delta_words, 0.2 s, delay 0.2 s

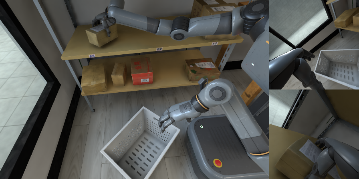R -237 375 886, -21 96 16, -75 -27 60, 96, tips 16 -13 120, 30 116 117, 6 112 122, -19 116 115. L 134 528 296, 0 100 0, 100 0 7, 96, tips 17 13 122, 29 -106 123, 6 -107 125, -18 -107 121. Camera 1176, -5 73 68, 100 7 0

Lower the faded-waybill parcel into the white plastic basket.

R right 2 up 3 near 3 tipaway 0 close 1t501514503i500493504m499493501r500498501 L right 0
